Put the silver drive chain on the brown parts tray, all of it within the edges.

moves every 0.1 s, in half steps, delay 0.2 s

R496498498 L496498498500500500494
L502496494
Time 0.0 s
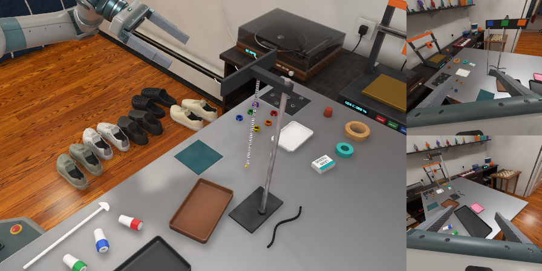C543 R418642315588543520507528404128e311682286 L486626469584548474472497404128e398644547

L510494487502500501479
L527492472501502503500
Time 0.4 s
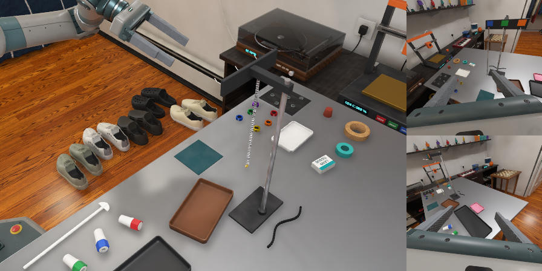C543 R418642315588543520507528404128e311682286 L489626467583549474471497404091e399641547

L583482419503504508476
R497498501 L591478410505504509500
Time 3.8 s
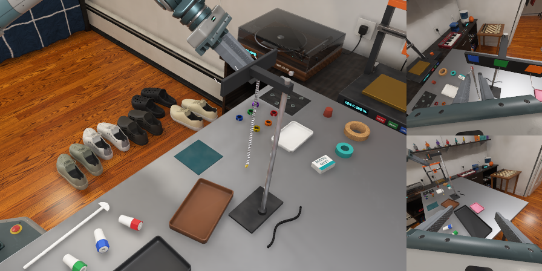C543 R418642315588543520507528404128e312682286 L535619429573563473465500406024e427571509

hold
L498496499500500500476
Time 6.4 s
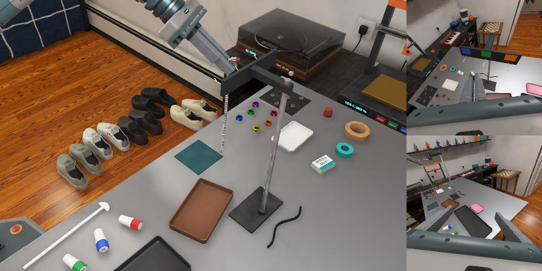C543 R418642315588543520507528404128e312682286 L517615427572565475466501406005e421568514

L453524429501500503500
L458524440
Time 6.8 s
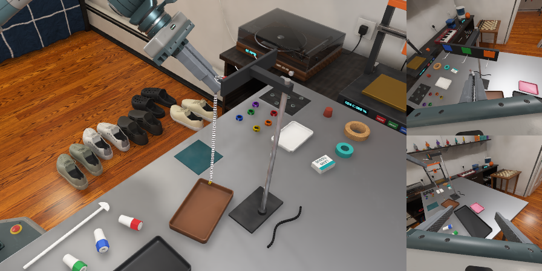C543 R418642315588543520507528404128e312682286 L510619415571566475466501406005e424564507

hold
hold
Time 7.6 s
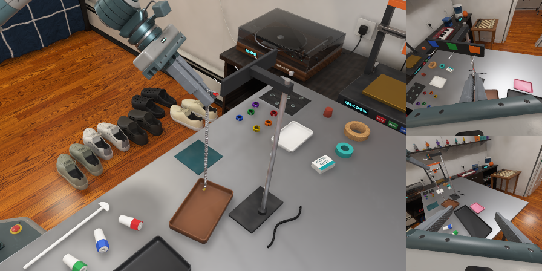C543 R418642315588543520507528404128e312682286 L507622410570567474465500406005e425564504

hold
hold
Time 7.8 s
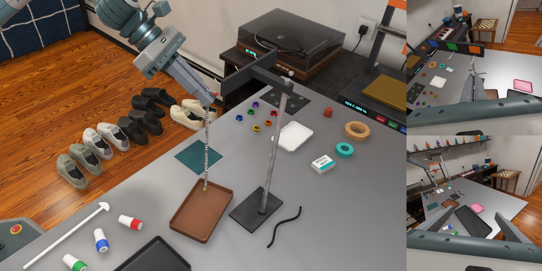C543 R418642315588543520507528404128e312682286 L507622410570567474465500406005e425564504

hold
hold
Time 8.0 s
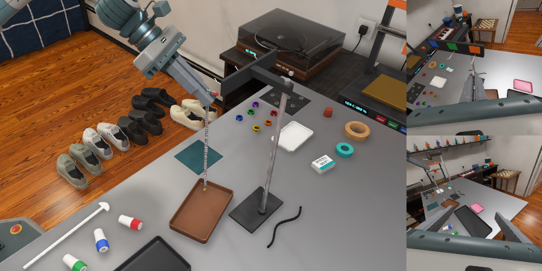C543 R418642315588543520507528404128e312682286 L507622410570567474465500406005e425564504

hold
hold
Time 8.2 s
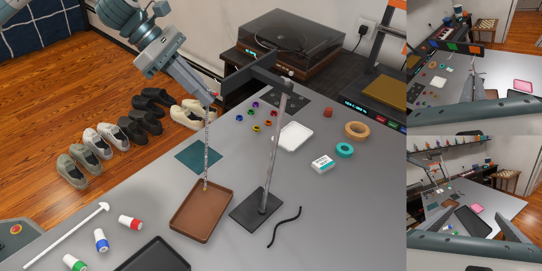C543 R418642315588543520507528404128e312682286 L507622410570567474465500406005e425564504

hold
hold
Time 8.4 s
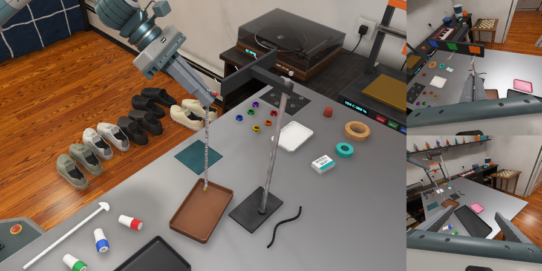C543 R418642315588543520507528404128e312682286 L507622410570567474465500406005e425564504

hold
L498506499
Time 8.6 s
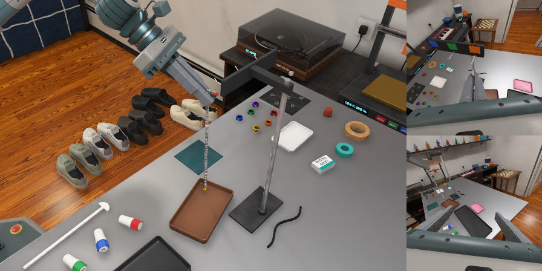C543 R418642315588543520507528404128e312682286 L507622410570567474465500406005e425564504

L497516501
L499534502
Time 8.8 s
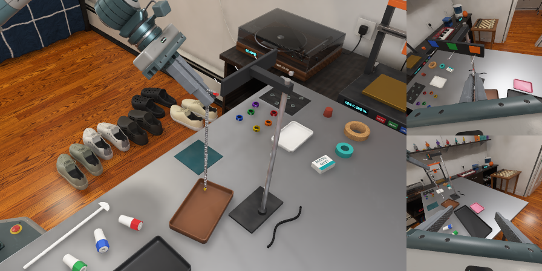C543 R418642315588543520507528404128e312682286 L507622410570567474465500406005e425564504

L497552501
L491568496
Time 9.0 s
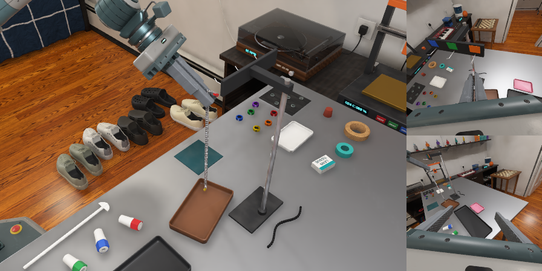C543 R418642315588543520507528404128e312682286 L507623410570567474465500406005e425564504

L480580490e525530482
L469588476502500501500e528528473
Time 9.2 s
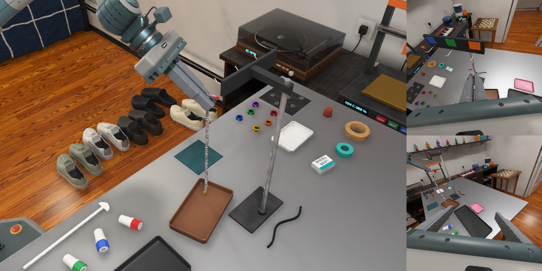C543 R418642315588543520507528404128e312682286 L507628410570567474465500406005e426566504

L458594466501500503500e533528457
L456594454e535526445
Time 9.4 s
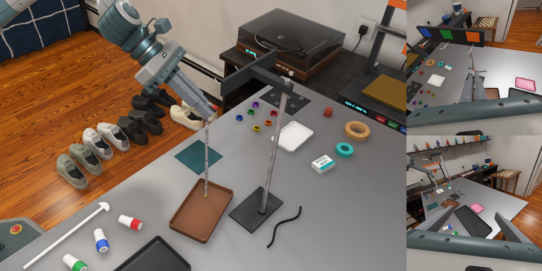C543 R418642315588543520507528404128e312682286 L506634409570567474465500406005e428568503

L457596446e539528436
L463596442501500503500e541530426
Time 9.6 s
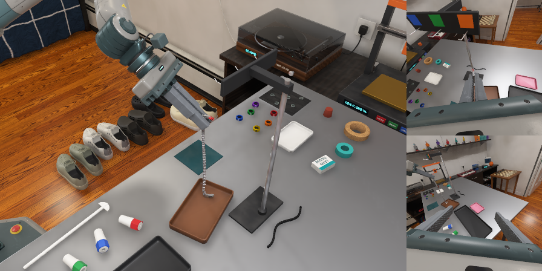C543 R418642315588543520507528404128e312682286 L503641407570567475465501406005e431570500

L467598439
L476598436
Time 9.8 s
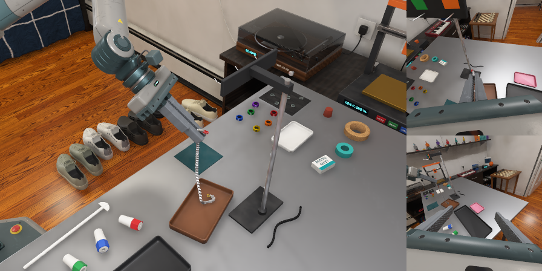C543 R418642315588543520507528404128e312682286 L500649403569567475466500406005e434572495

L487596436499500502500
L506596444e538552418
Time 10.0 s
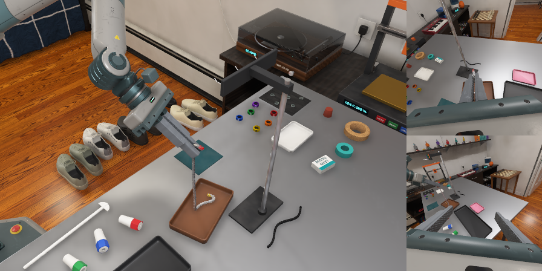C543 R418642315588543520507528404128e312682286 L498656398569568475466501406005e437574489

L523598460499500502500e534558432
L538598485e530566454
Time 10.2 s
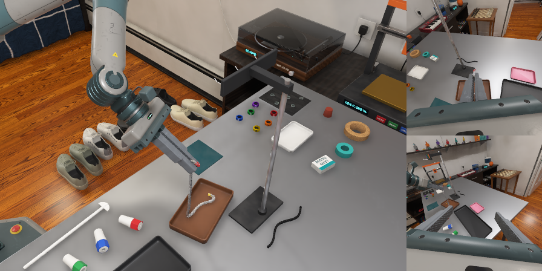C543 R418642315588543520507528404128e312682286 L498664393569568476466501406005e440577482

L546598510501502503500e524566479
L540596534e517558496
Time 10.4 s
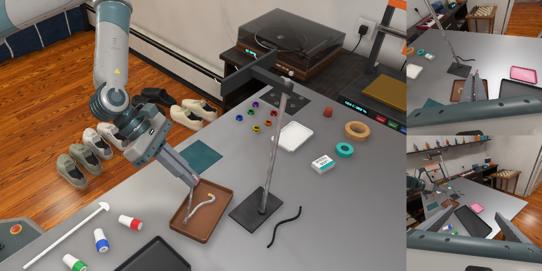C543 R418642315588543520507528404128e312682286 L501673390568569476466500406005e442582478

L530592549e512540498
L515584554499500502500e507522494
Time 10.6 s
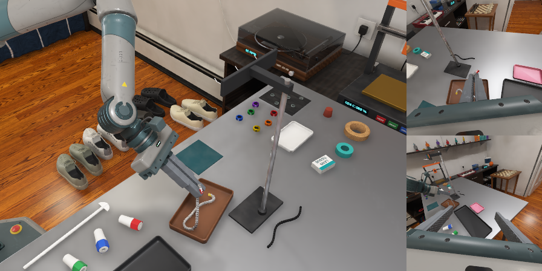C543 R418642315588543520507528404128e312682286 L503679390568569476466501406005e444587477

L504574554e505514493
L496562548e503506488
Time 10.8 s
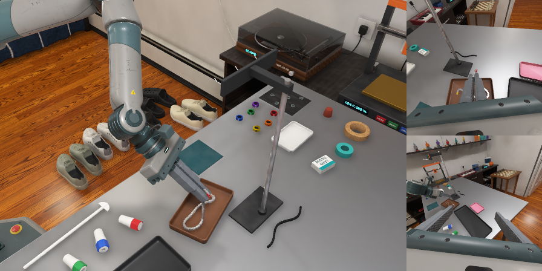C543 R418642315588543520507528404128e312682286 L506686394567570476465500406005e444589478

L493554543e503504488
L494546536502500501500e503500482
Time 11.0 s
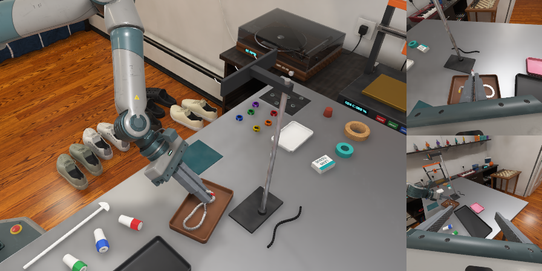C543 R418642315588543520507528404128e312682286 L506693399567570475466500406005e444589478

L498540532e504500476
L498532525e503498477
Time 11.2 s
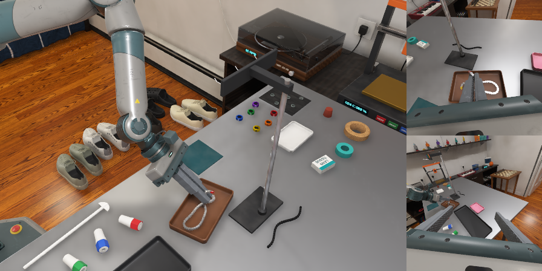C543 R418642315588543520507528404128e312682286 L506697402567570475466500406005e444590477

L500526522e502498479
L498516514e501498481
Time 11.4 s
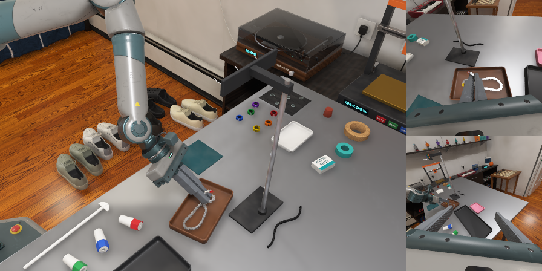C543 R418642315588543520507528404128e312682286 L506700404567570476466500406005e445589476

Le502498486
hold
